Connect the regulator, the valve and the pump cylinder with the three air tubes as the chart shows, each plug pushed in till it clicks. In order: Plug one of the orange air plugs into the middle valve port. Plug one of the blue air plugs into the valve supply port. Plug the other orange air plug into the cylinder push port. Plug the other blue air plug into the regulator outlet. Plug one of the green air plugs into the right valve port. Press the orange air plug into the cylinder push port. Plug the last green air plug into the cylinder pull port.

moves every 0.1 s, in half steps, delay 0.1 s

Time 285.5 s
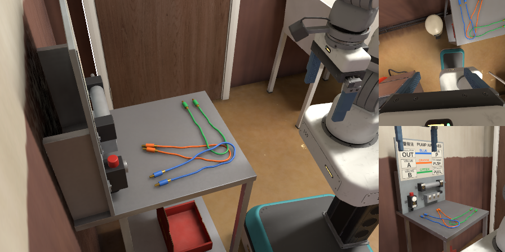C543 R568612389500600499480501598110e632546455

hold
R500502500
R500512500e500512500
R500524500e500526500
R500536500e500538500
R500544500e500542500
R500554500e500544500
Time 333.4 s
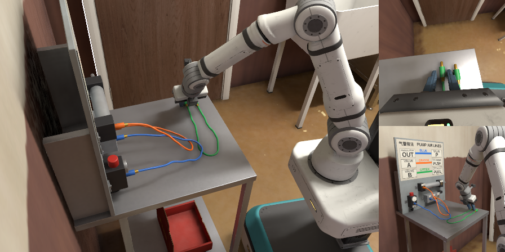C543 R498709499485587546595500530026e577601457

R500500500
hold
hold
hold
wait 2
R495478497500494500500
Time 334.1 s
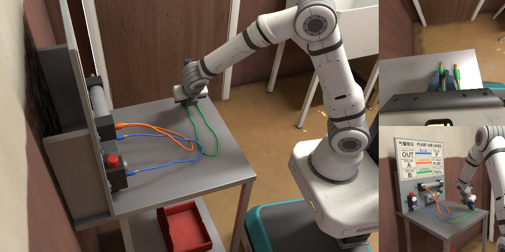C543 R498709499485587546595500530013e577601456

R487458492500486500500
R469450477500468500500
R449456462500452500500
R438470453499444498500
R438482453497440499500
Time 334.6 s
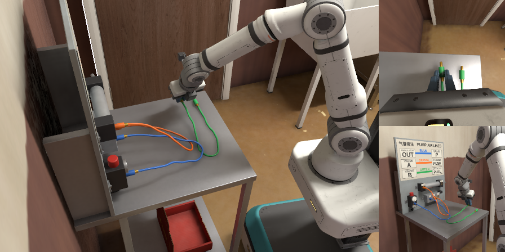C543 R492700495476587542587500550013e581598455

R441490456498438501500
R444490458498440501500
R448490456500440500500
R448490458500438500500
R450490458498438501500
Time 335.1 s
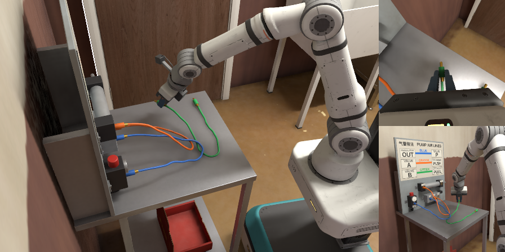C543 R476696483458588523548500588014e580599454

R449490456497438499500
R447490454500438500500
R444490451500440500500
R441490450498442501500
R437492451498446501500
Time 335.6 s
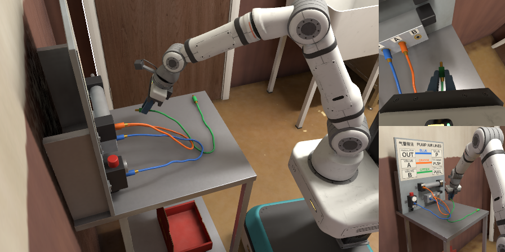C543 R462693471452588498495499600014e572603456

R443494462500462500500
R458496474500480500500
R477498487
hold
hold
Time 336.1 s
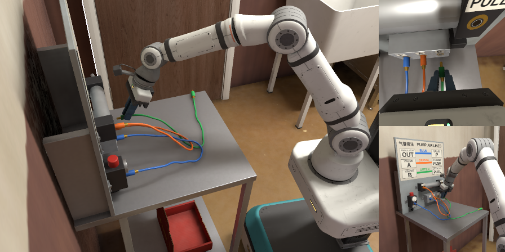C543 R450692462455588484467500594014e562611457

hold
hold
R495498497
R488496496
R485496494
R485496494
